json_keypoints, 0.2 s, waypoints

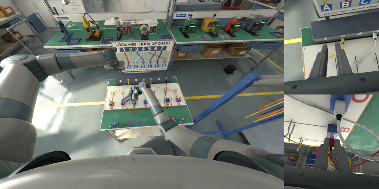R 575 165 867, -5 71 -70, -100 -7 1, 13. L 733 189 1061, 50 3 -87, 7 -100 0, 19. Base. Head 0 54. Camera 129 2 1594, 58 0 -82, 0 -100 0
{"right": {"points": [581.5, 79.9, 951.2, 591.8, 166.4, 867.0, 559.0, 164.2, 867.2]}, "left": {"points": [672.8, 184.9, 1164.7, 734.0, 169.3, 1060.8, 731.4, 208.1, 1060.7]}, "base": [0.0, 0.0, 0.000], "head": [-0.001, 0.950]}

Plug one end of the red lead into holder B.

{"right": {"points": [581.1, 80.3, 943.5, 585.3, 165.9, 858.9, 565.3, 164.6, 859.0]}, "left": {"points": [672.8, 184.8, 1164.7, 733.9, 169.3, 1060.8, 731.3, 208.1, 1060.8]}, "base": [-0.1, 0.0, 0.000], "head": [-0.002, 0.950]}
